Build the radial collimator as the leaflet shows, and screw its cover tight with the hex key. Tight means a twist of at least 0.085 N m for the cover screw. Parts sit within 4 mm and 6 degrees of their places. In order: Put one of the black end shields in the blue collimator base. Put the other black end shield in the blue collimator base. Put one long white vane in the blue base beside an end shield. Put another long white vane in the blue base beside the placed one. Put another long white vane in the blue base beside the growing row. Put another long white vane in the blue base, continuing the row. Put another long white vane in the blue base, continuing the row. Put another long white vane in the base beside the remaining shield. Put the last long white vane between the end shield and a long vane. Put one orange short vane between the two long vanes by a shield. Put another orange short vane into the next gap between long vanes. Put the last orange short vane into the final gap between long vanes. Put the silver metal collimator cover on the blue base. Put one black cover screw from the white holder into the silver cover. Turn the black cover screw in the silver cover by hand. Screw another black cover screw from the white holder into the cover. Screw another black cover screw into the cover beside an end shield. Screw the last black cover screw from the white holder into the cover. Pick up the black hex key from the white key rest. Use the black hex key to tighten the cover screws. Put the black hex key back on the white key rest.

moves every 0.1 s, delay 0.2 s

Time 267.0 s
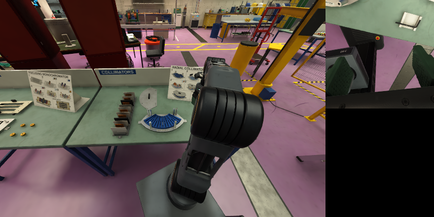C545 R557598367499600499589501545094e531537287

hold
B498500504
B492500514
B485500528
R500499499 B478499541
B472499553
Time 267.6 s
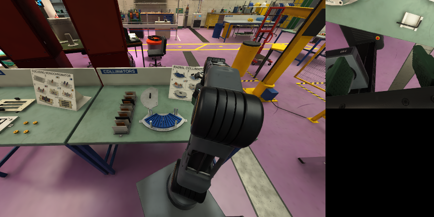C545 R557598367499600499589501545094e531537287

R499500500 B466498562
B462498569
B460497573
B459497574
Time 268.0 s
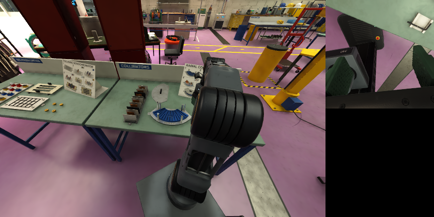C545 R556598367499600499589501545094e531537288

B459497573
B460497570
B464498565
B469498555
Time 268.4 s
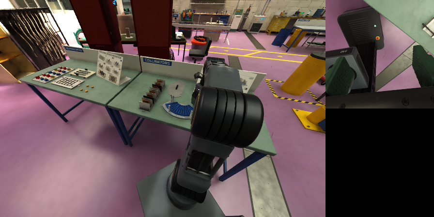C545 R556598367499600500589501545094e531537288

B474499545
B480499534
R501500500 B488499521
B497500509
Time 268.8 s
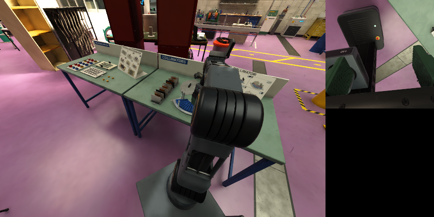C545 R556598367499600500589501545094e530537288

B507500506
B520500513
B532500524
B544501533
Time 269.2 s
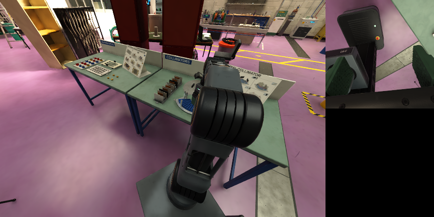C545 R556598367499600500589501545094e530537288

B553502540
B559502544
B562503545
B563503546
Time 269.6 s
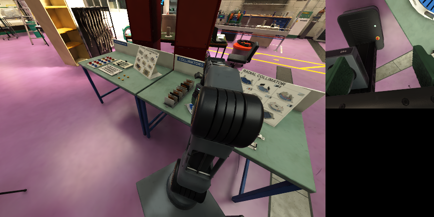C545 R556598367499600500589501545094e531537287

B561503543
B557502538
B549502533
B539501527
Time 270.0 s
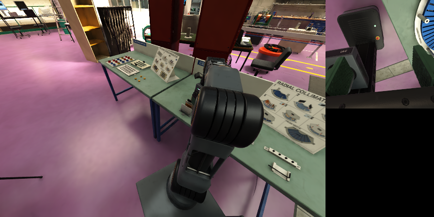C545 R557598367499600499589501545094e531537287

B527501518
B514500508
B504500500
B502500491
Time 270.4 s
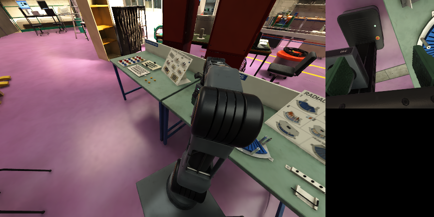C545 R557598367500600499589501545094e531537287

B504500483
B506500475
R501500500 B508500468
B510500461
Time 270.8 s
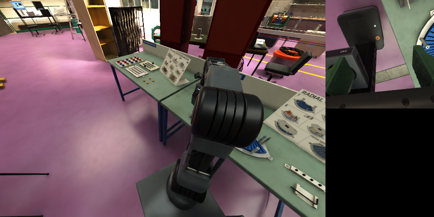C545 R557598367499600499589501545094e531537287

B513500454
B515499448
B516499441
R501500500 B517499436
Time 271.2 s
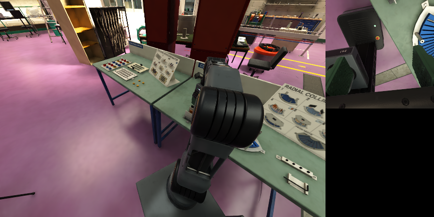C545 R557598367499600500589501545094e531537288

B519499432
B520499428
B521499424
B522498420
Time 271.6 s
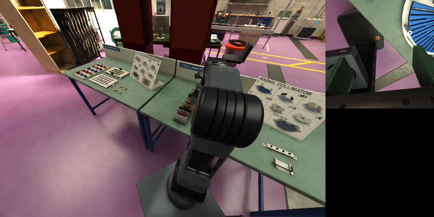C545 R557598367499600500589501545094e531537287

B523498417
B523498417
B524498417
B524498416
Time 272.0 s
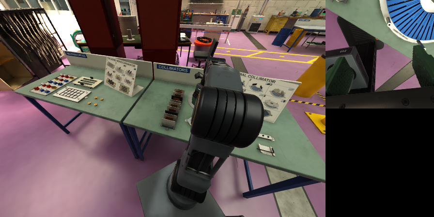C545 R557598367499600500589501545094e531537288

B523498417
B522498420
B522498422
B521498426
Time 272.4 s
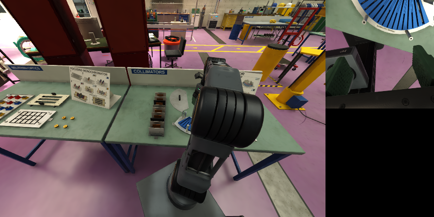C545 R557598367499600500589501545094e531537288

B520498430
B519498434
B517499439
B515499445
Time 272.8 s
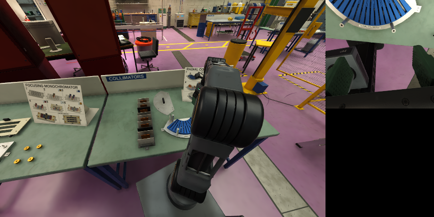C545 R557598367499600500589501545094e531537288

B514499450
B512499456
B510499464
B508499472
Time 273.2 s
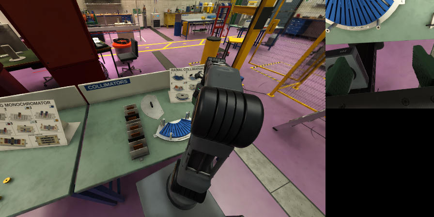C545 R557598367499600499589501545094e531537287

R499500500 B506499478
B504499486
hold
hold
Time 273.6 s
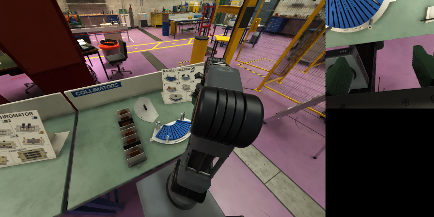C545 R557598367499600499589501545094e531537287

hold
R487504496500505500460 B500500500
R473510491500512500460
R458514485500518500460
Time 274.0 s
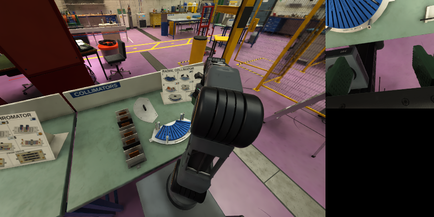C545 R555599366499600500590501543094e530537286

R449517481500522500500
R444519479500523501460
R442520479500524501460
R442520480500524501460
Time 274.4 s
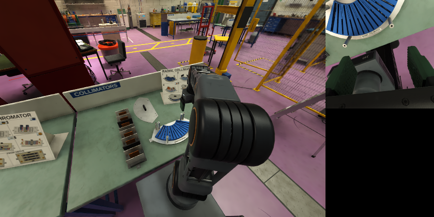C545 R534606358500600500599500513071e528537277

R442520480500524501460
R442520480500525501466
R442520479500525501500
R442520479500524501500
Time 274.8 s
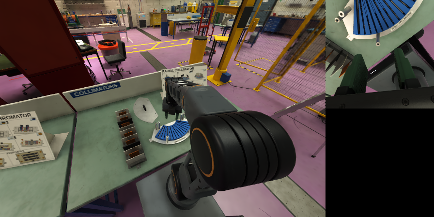C545 R509615349500600500597500476035e529537272

R442521479500524501500
R442521480500525501500
R442520480500525502500
R442520480500524502500
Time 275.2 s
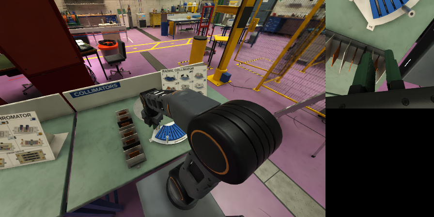C545 R484624340501600500582499443019e528537278

R442520479500524501500
R443520480499524501500
R448520482499522501500
R465521488500515501500
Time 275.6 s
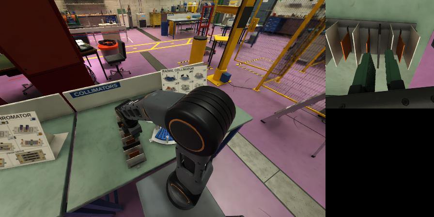C545 R460633331501600500556500417019e517538287

R482521494500508501500
R494513498
R498505500
hold
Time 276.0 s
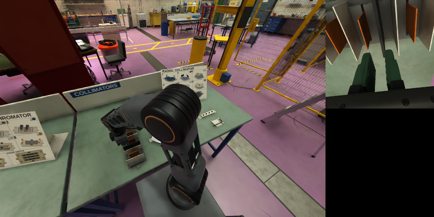C545 R450641327501600500543499410019e508540291

hold
hold
hold
R500507499
R501515497
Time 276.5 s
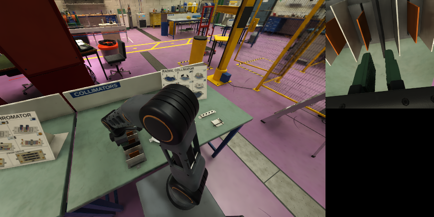C545 R450641327500600500543500410019e508540292

R501520496
R502520496499500500500
R501517497
R500514499500500501481
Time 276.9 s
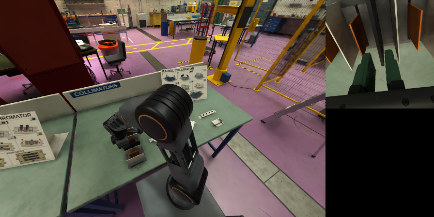C545 R450648326501600499543499410019e504542294

R500508500
R501502500500500500500
hold
R500500500
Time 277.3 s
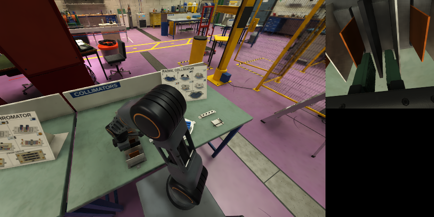C545 R451652326500600499543499410014e502543295

hold
R500498500
R500487500
R500473500
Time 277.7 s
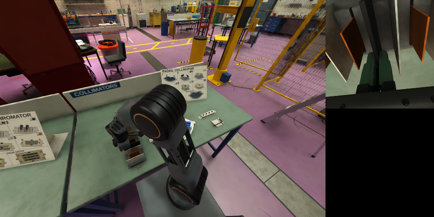C545 R451652326500600499543499410004e502543295

R500459500
R502452502500499500500
R515458509500493500500
R531469517500487499500
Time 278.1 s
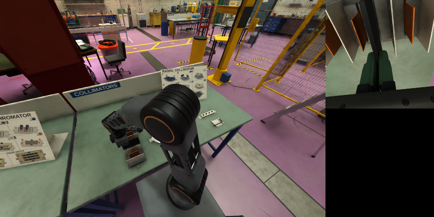C545 R451636326500600499544500410004e511539289

R543481524500482499500
R549490528501478499500
R553494529501477499500
R553495529500477499500
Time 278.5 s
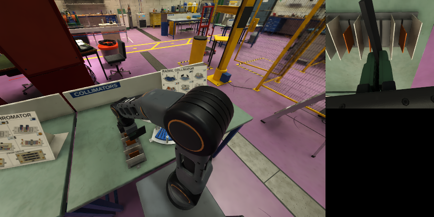C545 R467626335499600499565500424004e522537284

R553495530500477499500
R551497529501478499500
R540507522501482499500
R528520515501487499500
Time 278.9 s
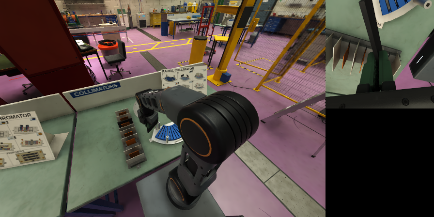C545 R489624348499600499586500450004e526537282

R514530508
R504535503
R500533500
R500526500
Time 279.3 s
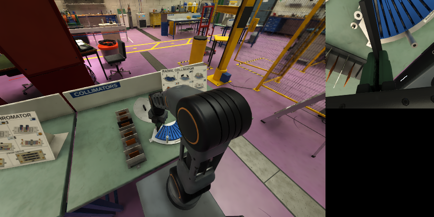C545 R497636352500600500592500460004e524537288

R500514500
hold
hold
hold
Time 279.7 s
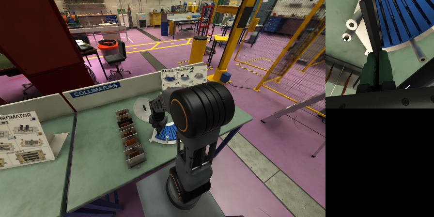C545 R497643352500600500592500460004e522538293

R501501500
R501503500
R501505500499499500500
R501505501
R501504501
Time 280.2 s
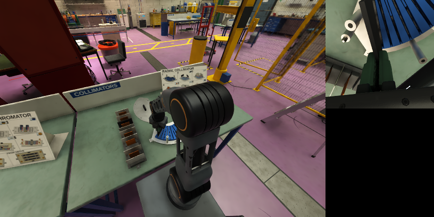C545 R497644352500600499592500460004e522538294

R501504500
R501505500
R501505500
R500505500
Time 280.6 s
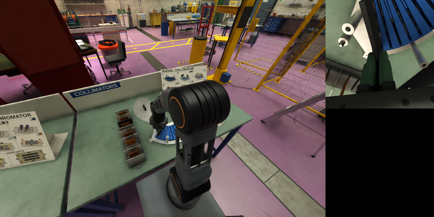C545 R497646352500600499592500461004e521539296

R500505500
R500505500
R500505500
R500505500
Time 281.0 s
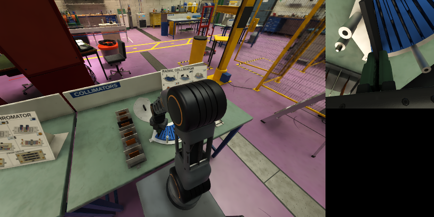C545 R497649352500600499592500461004e520539297

R500505500
R500504500
hold
hold
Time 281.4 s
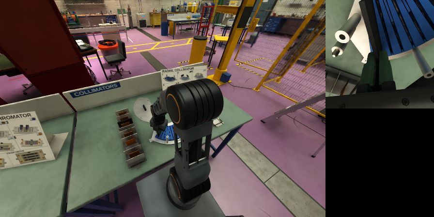C545 R497651352500600499592500461004e520540299

R500500500
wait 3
R500500500500500500510
R500500500500500500506
hold
hold
R500496500
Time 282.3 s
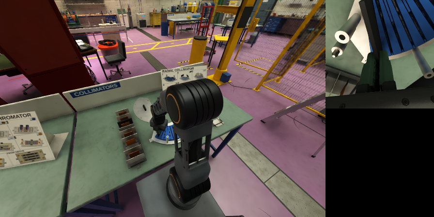C545 R497651352500600499592500461013e520540299

R500486500
R498478501500498500509
R493477503500492500500
R486483506500484500500
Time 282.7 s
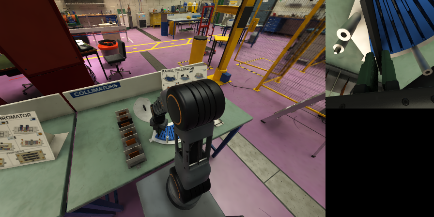C545 R497647352500600499592500461010e521539295

R479492510499473500500
R473498512499465500500
R471500513500463500500
R471500513501463500500
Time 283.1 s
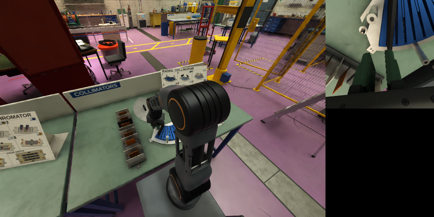C545 R490641356500600499600500491019e519539297

R471500514500462500500
R471501514500462500500
R471501513500462501500
R471500513500463501500
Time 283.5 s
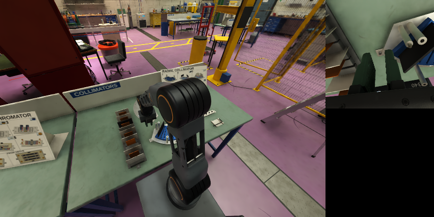C545 R477641361501600499589500546019e512542304

R470500513501463500500
R471500513501462500500
R471500513500462500500
R471500514500463500500
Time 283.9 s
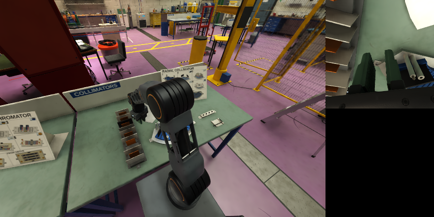C545 R464641367501600500550500587019e505546310

R471501514500463501500
R472501513500463501500
R473502512501463500500
R477505510501468500500
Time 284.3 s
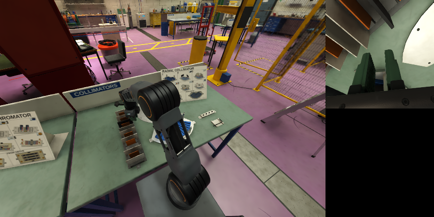C545 R452641373500600499495501600019e498552315

R485511506500480500500
R493513504500492501500
R497508502
R499502500500500500500
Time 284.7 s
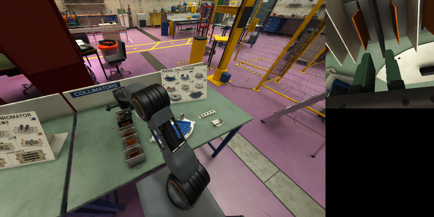C545 R443644376500600500458500591019e493557319

hold
hold
R499507500
R499514500
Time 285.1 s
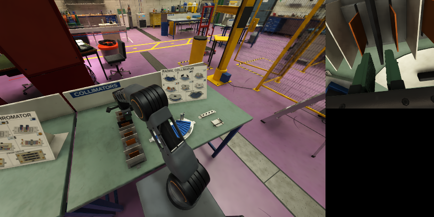C545 R443645376500600500457500590019e493558319

R499516500
R499513500500500500481
R500508499
hold
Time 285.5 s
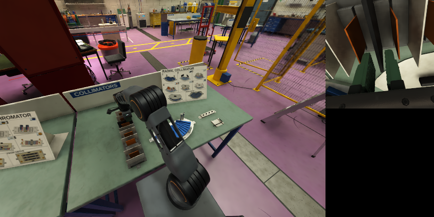C545 R442651376500600500457500590019e491560321

R500500500
hold
hold
hold
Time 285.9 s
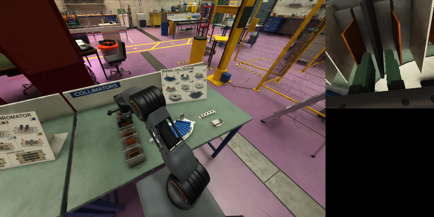C545 R442652376500600500457500590019e491560321

hold
hold
hold
R500498500
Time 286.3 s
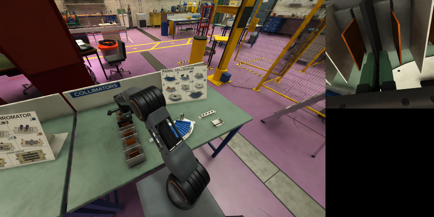C545 R442652376500600500457500590004e491560321

R500486500
R500471500
R500458500
R503451500
R520458500500504500500
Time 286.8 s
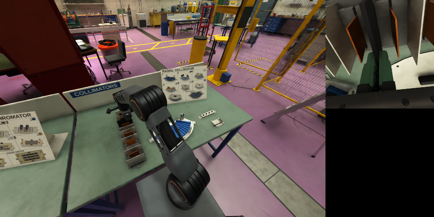C545 R442644376500600500457500590004e493557318

R539472500500508500500
R553485501499510500500
R559493500499511500500
R561497500500512500500
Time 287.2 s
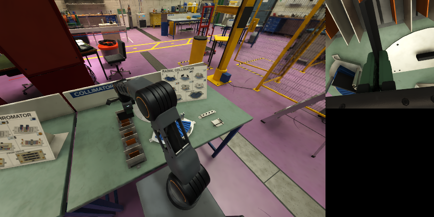C545 R454628376500600500464500593004e504548312

R561498500500512499500
R562498500500512499500
R562497499500512499500
R562497499500512500500
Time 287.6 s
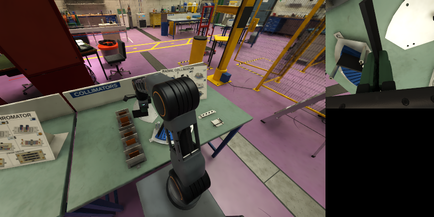C545 R480627376500600500481500598004e515543306

R562497500500512500500
R562498500500512499500
R562498500500512499500
R562497500500511499500
